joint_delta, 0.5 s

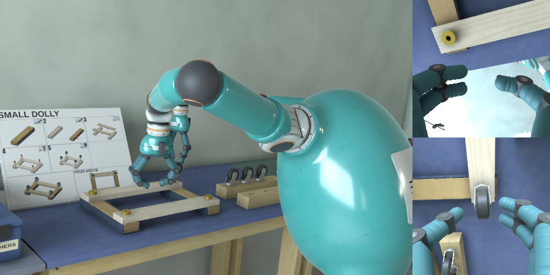R joints 109 17 -58 63 -103 102 -103, 539 84 135, 0 1 -100, 98 -17 0, 45, tips 0 -31 145, 12 30 147, -12 31 146. L joints 79 117 -61 132 -76 71 -79, 349 383 132, 3 -2 -100, -44 -90 0, 31, tips 0 25 130, 12 -23 131, -12 -24 131. Torso joints 407. Base. Camera -546 1329 535, 60 -78 -19, -78 -62 9

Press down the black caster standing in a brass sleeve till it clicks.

R498526472585535498566501t500499500i500500500m500500500 L500500500499500500499501t500500500i500500500m500500500 B500500500
